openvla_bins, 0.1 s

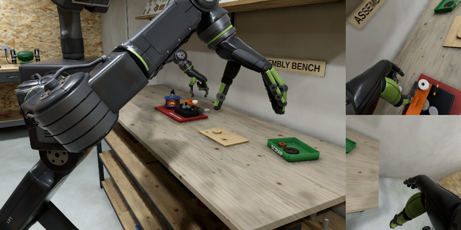R 149 -19 581, 1 96 27, 99 3 -13, 96, tips 15 -12 123, 21 106 124, 4 106 125, -13 107 122, -28 104 102. L 139 -107 1520, 1 96 27, -99 -2 12, 35, tips 16 -12 124, 15 -81 125, 6 -43 74, -10 -40 65, -21 -39 59. Base. Camera 435, -1 -96 -27

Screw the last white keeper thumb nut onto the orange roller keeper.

128 128 128 128 128 128 255 128 128 128 128 128 128 128 128 128 128 128 128 128 128 128 131 127 132 128 115 124 93 128 128 128 128 128 128 128 128 128 128 128 128 128 128 128 128 128 128
